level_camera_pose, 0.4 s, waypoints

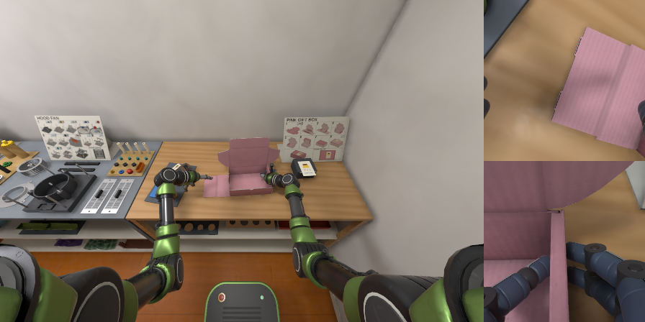R 168 800 628, -1 59 81, 99 -11 9, 6, tips 0 -17 145, 12 7 146, -12 6 145. L -243 750 510, 6 93 37, 92 -20 34, 126, tips 0 75 145, 12 -74 147, -12 -74 147. Base. Head 0 48. Camera 839, 0 74 67, 100 0 0
R542700407499559581599489509006t500500500i500500500m500500500 L439687378506593537592480534126t500500500i500500500m500500500 B500500500 E500500

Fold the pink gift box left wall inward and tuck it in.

R541705406498553585599492508000t500504498i500496499m500499500 L430686373482597517584506555126 E501500
